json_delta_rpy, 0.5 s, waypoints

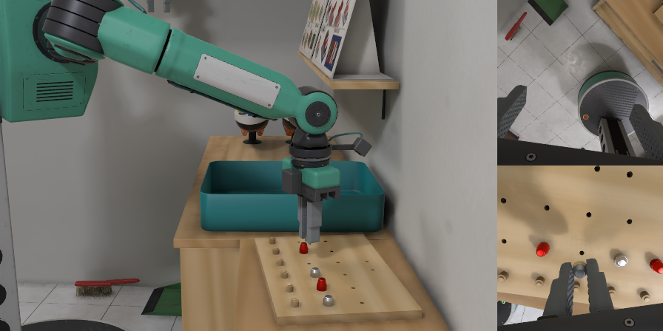R 270 -787 68, 1 0 -100, -14 -99 0, 15. L 552 370 438, 0 0 -100, 0 -100 0, 110. Base. Camera -349 -1546 431, 53 81 -24, 84 -55 0

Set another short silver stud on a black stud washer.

{"right": {"position": {"x": -0.8, "y": 110.4, "z": 51.9}, "rotation": {"roll": 0.4, "pitch": 0.0, "yaw": 31.6}, "grip": 0.00}, "left": {"position": {"x": -0.5, "y": 0.8, "z": -0.2}, "rotation": {"roll": -0.1, "pitch": -0.1, "yaw": 0.0}}}
